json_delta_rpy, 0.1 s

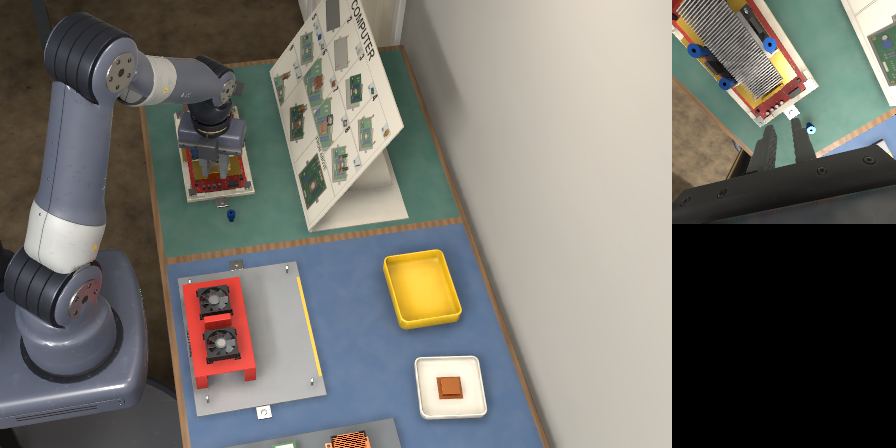R 335 286 906, 0 0 -100, 94 -34 0, 22. Base. Camera 236 -845 2269, 17 57 -80, 98 -21 6

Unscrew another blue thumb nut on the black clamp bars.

{"arm": {"position": {"x": -5.7, "y": 14.5, "z": 0.4}, "rotation": {"roll": 0.1, "pitch": 0.0, "yaw": -5.9}}}
